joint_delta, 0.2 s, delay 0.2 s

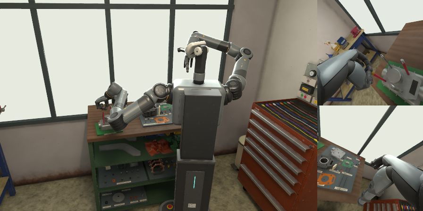R joints 112 52 -63 103 -93 98 -104, 436 32 466, 0 0 -100, 100 0 0, 96, tips 17 -13 122, 29 106 123, 6 107 125, -18 107 121. L joints -43 52 36 126 26 -89 77, 288 633 180, 0 5 -100, -18 -98 -5, 0, tips 16 -41 106, 24 -50 107, 6 -45 64, -14 -43 57. Torso joints 725. Camera -1242 193 957, 90 2 -43, 3 -100 2

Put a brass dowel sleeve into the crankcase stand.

R500502501501501500500500 L499474527509524510487503t501510502i501488501m500500508r500502507
